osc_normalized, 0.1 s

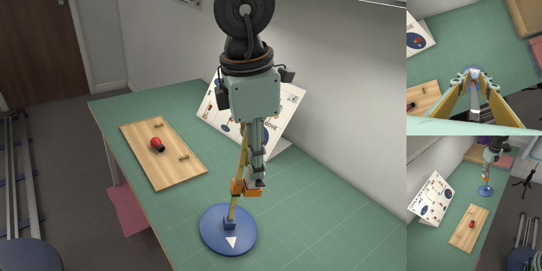R 773 -478 256, 21 -11 -97, -45 -89 0, 33. Camera 431 -754 640, 46 66 -60, 84 -54 6

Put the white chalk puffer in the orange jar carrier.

[0.000, 0.000, -0.014, 0.000, 0.000, 0.000, 1.00]
